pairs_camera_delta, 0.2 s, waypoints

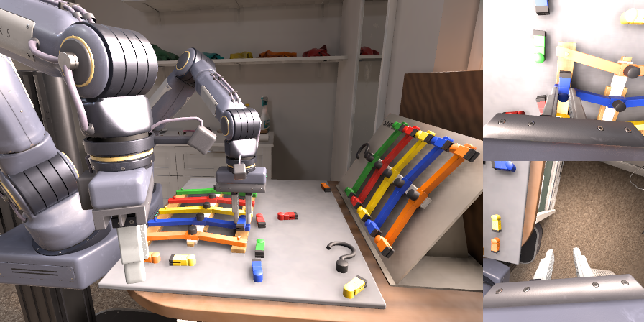R -125 119 342, 2 96 27, 23 26 -94, 34. L 2 135 682, 2 96 28, -99 -2 12, 17. Base. Camera 1190, -2 -96 -27

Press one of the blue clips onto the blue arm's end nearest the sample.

R: position x=+0 y=+0 z=+0 | L: position x=+1 y=+5 z=+0 grip=-17 | base forward=+0 left=+0 turn_left=+0.0
